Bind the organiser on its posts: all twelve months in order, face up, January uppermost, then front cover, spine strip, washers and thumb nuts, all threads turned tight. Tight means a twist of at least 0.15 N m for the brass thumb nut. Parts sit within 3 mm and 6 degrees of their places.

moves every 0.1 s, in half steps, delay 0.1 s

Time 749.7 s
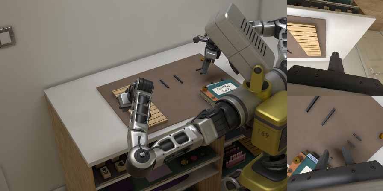C537 R559779675473596504517501599041e644722661 L465756570461580546411481458000e482735477

R511506607499528502500
R511506607502528501500
R511508607504530500500
R509510602506530501500
R506516582504524500500
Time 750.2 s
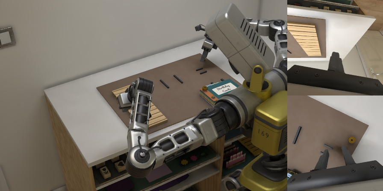C537 R562781705474596510542502591041e638725662 L465756570461580546411481458000e482735477

R506524559504516500500
R503524531504508500500
R501518510
R499510502
R498504499500500500500
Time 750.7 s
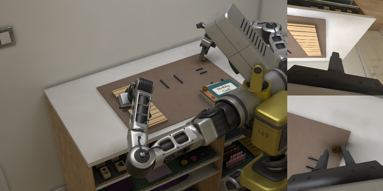C537 R564787718475596516554500584041e632728663 L465756570461580546411481458000e482735477

hold
hold
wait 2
R500506500
R500514500
R501520503
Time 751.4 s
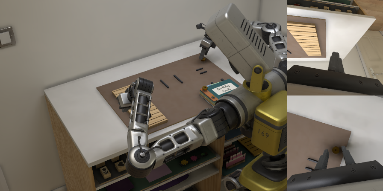C537 R563787718475595516554500584041e632728663 L465756570461580546411481458000e482735477

R501522503
R500518500
R500510500
R500504500
hold
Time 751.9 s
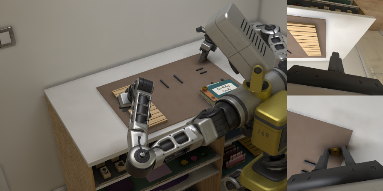C537 R564792718475596516554500584041e632731663 L465756570461580546411481458000e482735477

hold
hold
R500500500500500500473
hold
hold
hold
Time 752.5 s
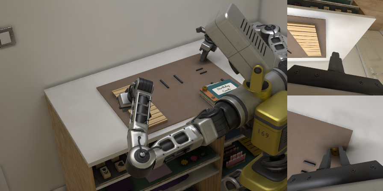C537 R564792718475596516554500584024e632731663 L465756570461580546411481458000e482735477

R500496500
R500488500
R500478488500498500500
R499470469498492499500e517478498
R499470444497482498500e530476496
R499476417497472498500e545482493
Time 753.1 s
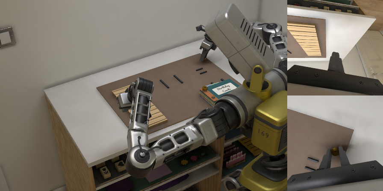C537 R563788715475596515551500586024e634728663 L465756570461580546411481458000e482735477

R500484399494468499500e545486493
R499486392492466498500
R499486389495464497500
R499486389497464498500
R498486391496466500500
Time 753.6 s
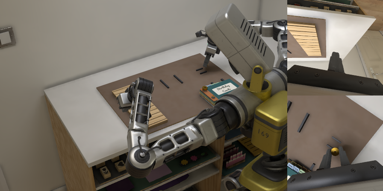C537 R563783688474597504524503597024e644724661 L465756570461580546411481458000e482735477

R499488392497468501500
R498488391499468502500
R498488391501466503500
R499488392501466503500
R499488392500466504500e497486498
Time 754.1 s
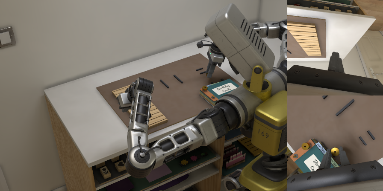C537 R562780658474596495492503600024e649723660 L465756570461580546411481458000e482735477

R499488392501464503500
R501488393501464503500
R501494404501468503500
R501504425501476503500
R500510452501484503500
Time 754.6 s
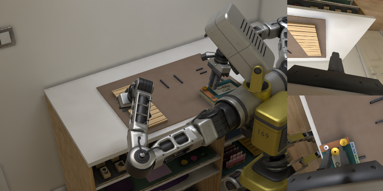C537 R563777629474596488461501592024e645720660 L465756570461580546411481458000e482736477

R498512478
R499512493500498500500
hold
hold
hold
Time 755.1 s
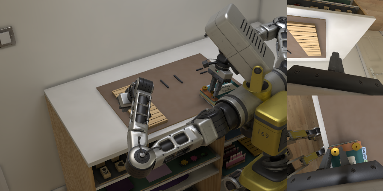C537 R563780623474596487454500589024e642720661 L465756570461580546411481458000e482736477

R499502502
R499506502
R500510500
R500512500
R500510500
R502510501
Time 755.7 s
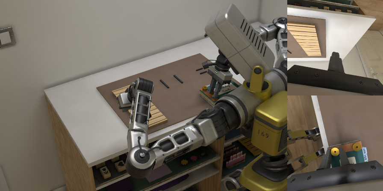C537 R562781623473595487454500589024e642721661 L465756570461580546411481458000e482736477

R500508500
R500502500
hold
hold
R500502500501500503513 L500500500500500500536
hold
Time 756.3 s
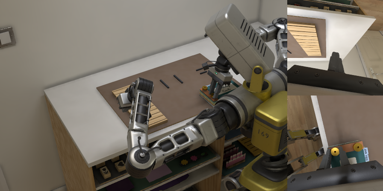C537 R562783623474596487454500589024e642722661 L465756570461580546411481458000e482736477

R500500500500500500500
hold
R500496500 L507500504501502498500
R500488500 L518502513500506496500
R502482504499498502500 L541506525499514493500
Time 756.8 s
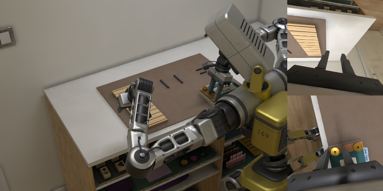C537 R562782623473595487454499589037e642722661 L466756570462580546411481459036e482736477

R506476510496494502500 L564508541501522487500
R511480520491486504500 L582510551502526485500
R517490530486478508500 L590512556501528482500
R522500538481474512500 L595512556499530481500
R524502539480472514500 L595512556498530483500
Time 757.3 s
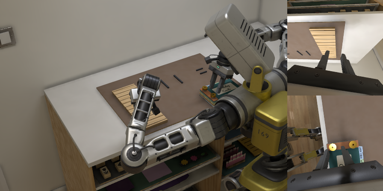C537 R565778627471593478445503584037e650724659 L484758582482583552403493478036e476743490

R526504540483470513500e545518486 L594514553496530486500
R525504542483470513500 L593516551492530491500
R525504542481470512500 L592516548488532493500
R527504541481470512500 L592516548486532497500
R528502539483470513500 L592518545485530498500
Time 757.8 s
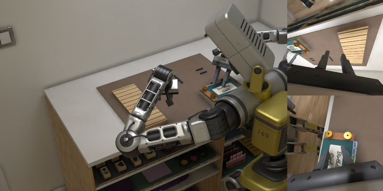C537 R572778638469583454424508565037e661730656 L510762596507587548400504507036e472751517

R529502537482470515500 L592518545484530500500
R533502535482472515500 L589520546482530504500
R538504531483472518500 L587522545480526507500e534472607
R534506526484476516500 L585524544478522510500e540458601
R528512520488482514500 L584526543478520515500e551450600
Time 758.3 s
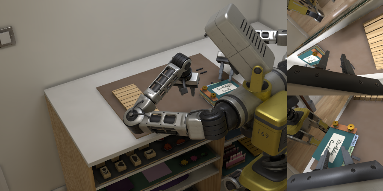C537 R581779648473569433409504541037e661734656 L535768608516594529406505533036e479749549

R518520513492488509500 L581528544477520517500e566450599
R509522505496494502500 L581526544477520517500e577460592
R503518502 L574528540480518514500e579456579
R500512500e497504501 L560532532484516512500e568470559
R500506500500500500500 L540534523489510507500
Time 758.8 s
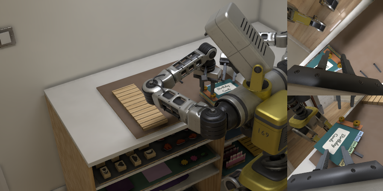C537 R585784651476562425405500531037e660737657 L557775620504600505413501550036e498736575

L518536513495504504500
L504532505
L502520501
L500510500501484498500
L500504500500456500500
